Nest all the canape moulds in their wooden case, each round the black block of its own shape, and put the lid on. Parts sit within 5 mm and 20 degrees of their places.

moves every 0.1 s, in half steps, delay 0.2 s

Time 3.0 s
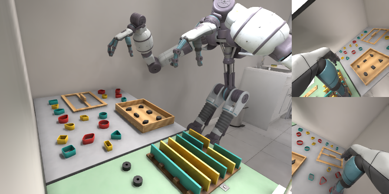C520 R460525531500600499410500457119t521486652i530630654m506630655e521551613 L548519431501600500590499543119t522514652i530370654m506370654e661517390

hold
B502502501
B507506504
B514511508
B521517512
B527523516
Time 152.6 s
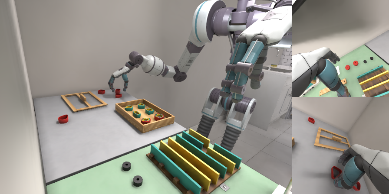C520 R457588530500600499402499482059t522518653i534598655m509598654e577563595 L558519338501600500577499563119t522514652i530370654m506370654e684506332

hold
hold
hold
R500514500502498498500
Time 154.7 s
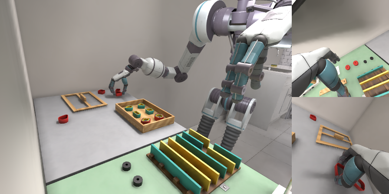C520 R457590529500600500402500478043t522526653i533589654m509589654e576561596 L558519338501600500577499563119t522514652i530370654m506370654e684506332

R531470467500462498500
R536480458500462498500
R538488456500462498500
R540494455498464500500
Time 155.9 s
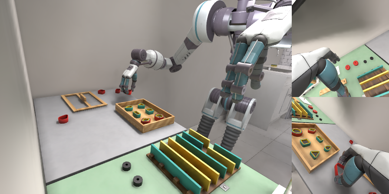C520 R480580504500600501449501414043t522527653i533590654m509589654e563544611 L558519338501600500577499563119t522514652i530370654m506370654e684506332

R538500456498462500500
R538502456498464498500e461488494
R539502453500464498500e460492490
R539504453500462498500e455492487
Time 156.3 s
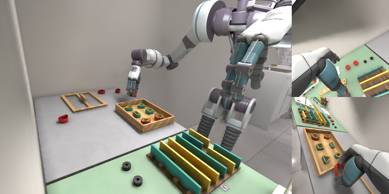C520 R487580496499600500471500404043t522527653i533590654m509589654e557541612 L558519338501600500577499563119t522514652i530370654m506370654e684506332

R538506456498462498500
R533514465498466498500
R526514472498472500500
R514514484500484500500
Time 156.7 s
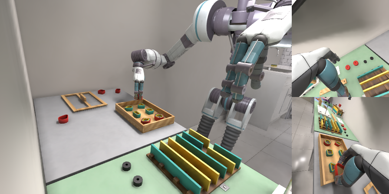C520 R496581485500600500501500400042t522527653i533590654m509589654e546539608 L558519338501600500577499563119t522514652i530370654m506370654e684505332

R505510493
hold
R500504500
hold
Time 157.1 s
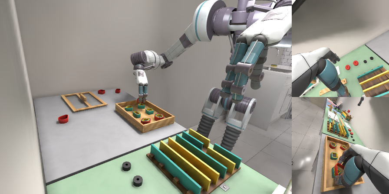C520 R499583482500600500511500401042t522527653i533590654m509589654e544539607 L558519338501600500577499563119t522514652i530370654m506370654e684505332

hold
hold
R502512500502500500500
R504522497504500501500
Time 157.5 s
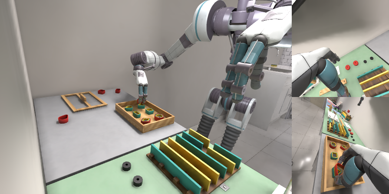C520 R499584482500600500511500401042t522527653i533590654m509589654e544540607 L558519338501600500577499563119t522514652i530370654m506370654e684505332

R504520497
R502514498
R502516500
R502518500
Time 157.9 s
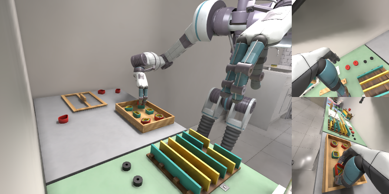C520 R500587482499600502511502401042t522527653i533590654m509589654e544541606 L558519338501600500577499563119t522514652i530370654m506370654e684505332

R500518498
R500518498
R500514498
R502508500
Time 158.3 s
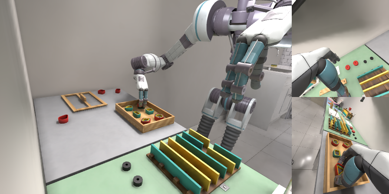C520 R500591482499600502511502401042t522527653i533590654m509589654e545542606 L558519338501600500577499563119t522514652i530370654m506370654e684505332

R502504500
hold
R500502500
hold
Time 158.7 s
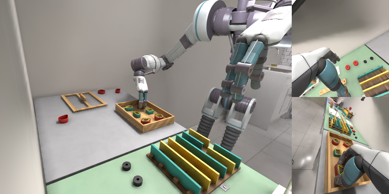C520 R500593481499600502511502401042t522527653i533590654m509589654e546542605 L558519338501600500577499563119t522514652i530370654m506370654e684505332

hold
Rt500507499i500497500m500497500
Rt500502500i500499500m500499500
Rt500499500i500501500m500501500
hold
Rt500499500i500501500m500501500
Rt500499500i500501500m500501500
Rt500497500i500503500m500503500
Rt500496500i500503500m500503500
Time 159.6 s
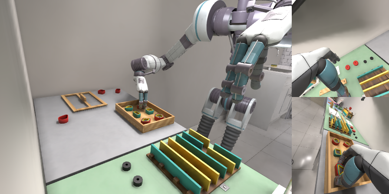C520 R500593482499600502511502401047t522524653i533591654m509591654e546542605 L558519338501600500577499563119t522514652i530370654m506370654e684505332

hold
hold
R500496500m500501500
R500480500
R498460502500502500500i500501500m500501500e495494505
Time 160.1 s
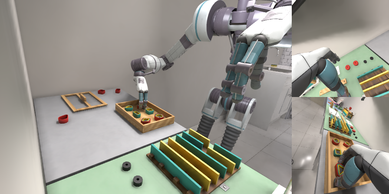C520 R500593481499600502511502401053t521521653i533594654m509594654e546542605 L558519338501600500577499563119t522514652i530370654m506370654e684505332

R489448508500512500500t500498500i500503500m500503500
R478448517500524500500
R464462530500532502500
R455480537500536502500
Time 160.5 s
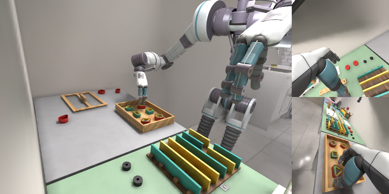C520 R498583483499600501502501400056t521520653i533596654m509597654e546540607 L558519338501600500577499563119t522514652i530370654m506370654e684505332

R448492542500538500500
R446496543500538500500e535514505
R446498543500536502500e535518501
R448500542500536502500
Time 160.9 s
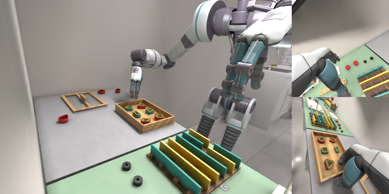C520 R488580491500600501478501402058t521519653i533597654m509597654e550540610 L558519338500600500577499563119t522514652i530370654m506370654e684506332

R448500542500538502500
R448500542500538502500
R448502542502538502500
R446502543502538502500
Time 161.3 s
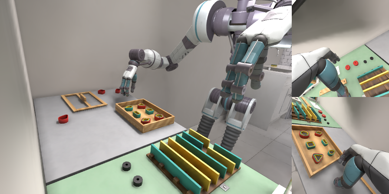C520 R477580500500600501453501412058t521519653i533597654m509597654e557544610 L558519338500600500577499563119t522514652i530370654m506370654e684506332

R446500541500538502500
R446500541500536502500
R448500542500536502500
R448500542500538502500
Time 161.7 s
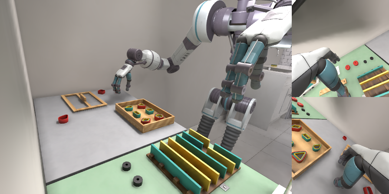C520 R464580510500600501428501431058t521519653i533597654m509597654e561549607 L558519338501600500577499563119t522514652i530370654m506370654e684506332

R446502543500538502500
R446500543502538502500e495524470
R446500543502538502500
R448500540500536502500
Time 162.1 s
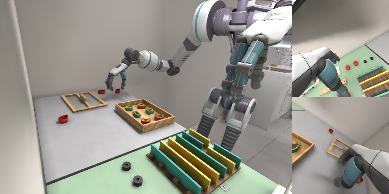C520 R453580519500600501411501454058t521519653i533597654m509597654e561553602 L558519338501600500577499563119t522514652i530370654m506370654e684506332

R448502542500536502500
R446498541500538502500
R446500541502538502500
R446502541502538502500
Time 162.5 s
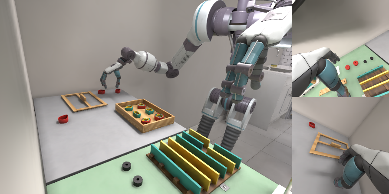C520 R441580528500600500402500480058t521519653i533597654m509597654e558557596 L558519338501600500577499563119t522514652i530370654m506370654e684505332

R446502541500536502500
R448506542500536500500
R449512540500538500500
R453520536502536502500
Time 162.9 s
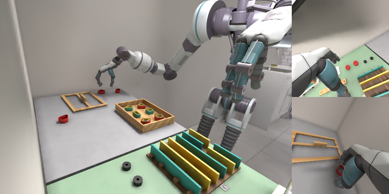C520 R431580536500600500400500504058t521519653i533597654m509597654e554559591 L558519338501600500577499563119t522514652i530370654m506370654e684505332

R467532523502528502500
R483538511502518502500
R494526503
R498510500
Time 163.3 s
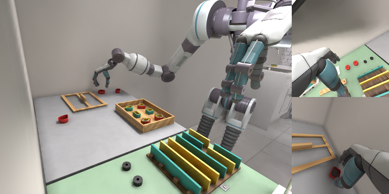C520 R423586543500600499404500527058t521519653i533597654m509597654e549562584 L558519338501600500577499563119t522514652i530370654m506370654e684505332

hold
R500502498500500500500
hold
hold
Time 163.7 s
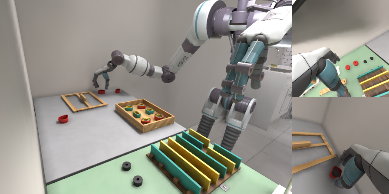C520 R422588543500600500404500529058t521519653i533597654m509597654e550563582 L558519338501600500577499563119t522514652i530370654m506370654e684505332

R500514498
R500528498t500503500i500499500m500498500
R500534498t500506500i500496500m500495500
R500530500
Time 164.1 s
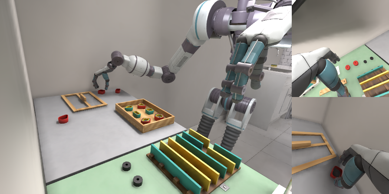C520 R422591543500600500404500529057t521519653i533597654m509597654e550564581 L558519338501600500577499563119t522514652i530370654m506370654e684505332

R500522500t500505500i500495500m500495500
R500512500t500504500i500496500m500495500
Rt500504500i500496500m500495500
Rt500500499i500501500m499500500
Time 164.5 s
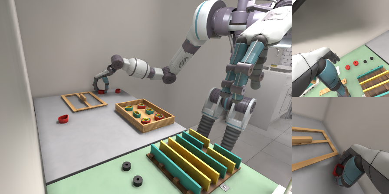C520 R422596543500600500404500529045t522526654i533591654m509591654e552565580 L558519338501600500577499563119t522514652i530370654m506370654e684505332

Rt500503499i500499500m500499499
R500502500t500507499i500498500m500498499
Rt500509499i500496500m500496499
hold
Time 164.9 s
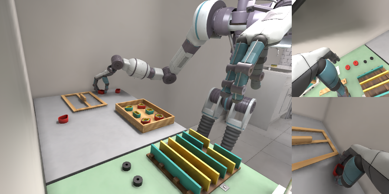C520 R422596543500600500404500529043t522527653i533591654m509590654e552565580 L558519338501600500577499563119t522514652i530370654m506370654e684505332

R500496500t500509498i500495499m500495499
R500476500500498500500m500494499
R502452500500494500500
R509438493500482500500t501509499e489476534
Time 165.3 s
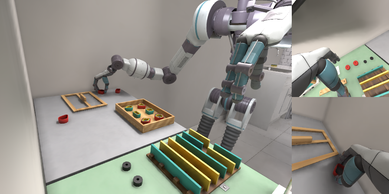C520 R422594543500600500404500528041t521528653i534590654m509590654e551565581 L558519338501600500577499563119t522514652i530370654m506370654e684505332

R520442483500468498500
R534456471500462498500
R545468461498460498500
R550484456500460498500
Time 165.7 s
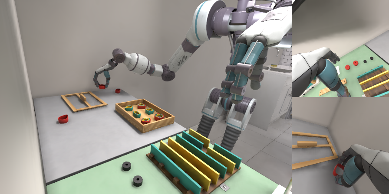C520 R425583540500600500401500512041t522527653i534589654m509589654e550561587 L558519338501600500577499563119t522514652i530370654m506370654e684506332

R552492454500460500500
R551498452498460500500
R552500454498460498500
R552502454498460498500
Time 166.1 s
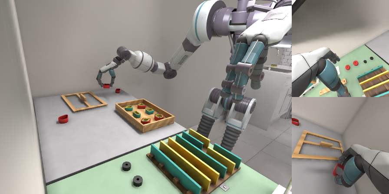C520 R436580531499600501401499483041t522527653i534589654m509589654e554557594 L558519338501600500577499563119t522514652i530370654m506370654e684506332

R552502454498460498500
R554502453498460498500
R553500451498460498500
R551502452498460498500
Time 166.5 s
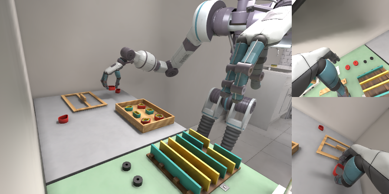C520 R447580521499600500411500455041t522527653i534589654m509589654e558554600 L558519338501600500577499563119t522514652i530370654m506370654e684506332

R552502454500462498500
R552502454500462498500
R553500451498460498500
R552500454498460498500
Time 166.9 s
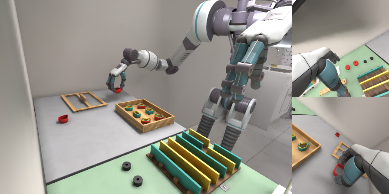C520 R460580510500600501429500429041t522527653i534589654m509589654e558549605 L558519338501600500577499563119t522514652i530370654m506370654e684506332

R552502454498460498500
R552502454500460498500
R553502451500460498500
R551500452498460498500e473488498
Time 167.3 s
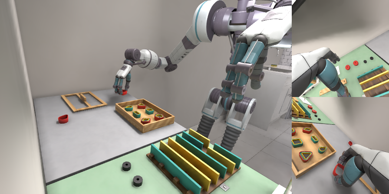C520 R471580500500600500453500412041t522527653i534589654m509589654e554544608 L558519338501600500577499563119t522514652i530370654m506370654e684506332

R552500454498460498500e473490494
R552500454498460498500e469490493
R551500452500460498500
R552502454500460498500
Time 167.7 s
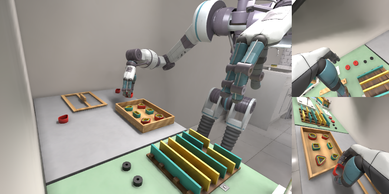C520 R482580490499600500481500402041t522527653i534589654m509589654e548541608 L558519338501600500577499563119t522514652i530370654m506370654e684505332

R550500454498460498500
R552500454498462498500
R551500452500462498500e461506470
R551500452500460498500e462512463
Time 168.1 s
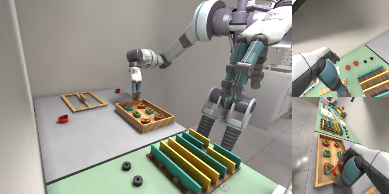C520 R492580482500600500506500400041t522527653i534589654m509589654e541540605 L558519338501600500577499563119t522514652i530370654m506370654e684506332

R551502452500460498500e463514459
R552504454500460498500e465516455
R550504454500462498500e468520452
R543510461498466498500e475522455
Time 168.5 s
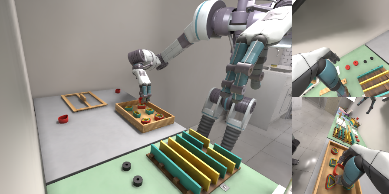C520 R504580470500600500539500408041t522527653i534589654m509589654e531542595 L558519338501600500577499563119t522514652i530370654m506370654e684505332

R532516469498472500500e482520462
R518516483500484500500e492514477
R505508493
hold
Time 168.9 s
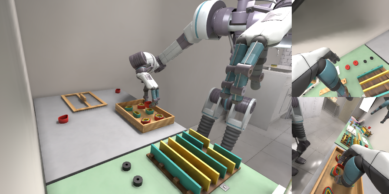C520 R512583464500600500556500417041t522527653i534589654m509589654e527546588 L558519338501600500577499563119t522514652i530370654m506370654e684506332

R502504502500500498500
hold
hold
hold
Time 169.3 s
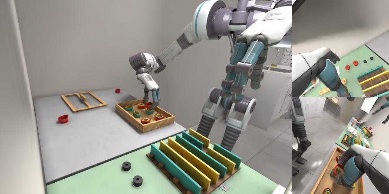C520 R512584464500600500556499417041t522527653i534589654m509589654e528546588 L558519338501600500577499563119t522514652i530370654m506370654e684506332

R502506500500498500500
R504514501500496500500
R504514499
R502510500
R500510500
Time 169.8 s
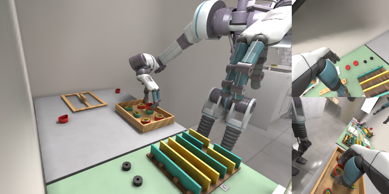C520 R512586464501600500558499418041t522527653i534589654m509589654e528547587 L558519338501600500577499563119t522514652i530370654m506370654e684506332

R500512500
R500516500
R500518500
R500520500
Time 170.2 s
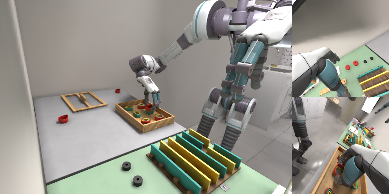C520 R513588464501600500558499418041t522527653i534589654m509589654e529547587 L558519338501600500577499563119t522514652i530370654m506370654e684505332

R500518498
R500512500
R500508500
hold
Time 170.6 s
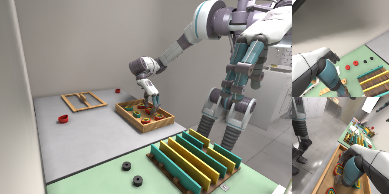C520 R512592463501600500558499418041t522527653i534589654m509589654e530548587 L558519338501600500577499563119t522514652i530370654m506370654e684506332

hold
hold
R500502500t500505499i499498499m500498499
Rt501500500i500499500m500499500
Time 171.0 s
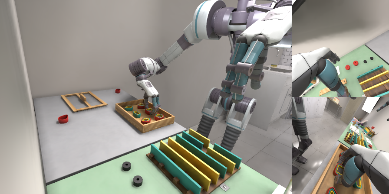C520 R512593464500600500558499418041t522527653i534589654m509589654e530549587 L558519338501600500577499563119t522514652i530370654m506370654e684506332

Rt500499500i500501500m500501500
hold
Rt500499500i500501500m500501500
Ri500502500m500502500
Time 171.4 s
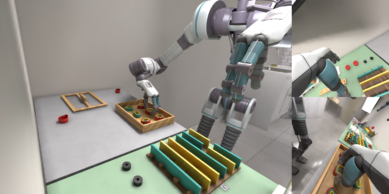C520 R512593463500600500558499418044t522526653i534590654m509590654e530549587 L558519338501600500577499563119t522514652i530370654m506370654e684506332

Rt500496500i500504500m500504500
hold
Ri500501500
hold
R500488500
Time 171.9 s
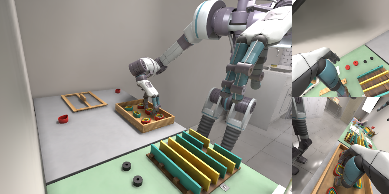C520 R512593464500600500558499418052t522522653i534594654m509594654e530549587 L558519338501600500577499563119t522514652i530370654m506370654e684506332

R500470500
R491454497500506500500t499499500i500501500m500501500
R479448493500516500500
R460454488500528500500e493500495
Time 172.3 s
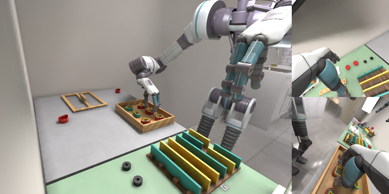C520 R512587463500600500556499417052t522522653i534594654m509594654e528547587 L558519338501600500577499563119t522514652i530370654m506370654e684505332

R445474484500534500500i500501500e498508488
R434488480500536500500e500512484
R432494478500538500500
R432498478500538502500
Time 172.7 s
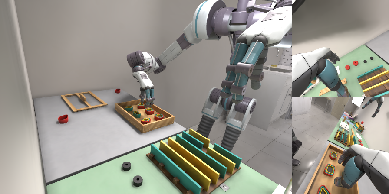C520 R503581461501600500539499408053t521521653i534595654m509595655e527547586 L558519338501600500577499563119t522514652i530370654m506370654e684506332

R432502478500536502500
R432500478498536502500
R432500478498538502500
R432500480500538502500
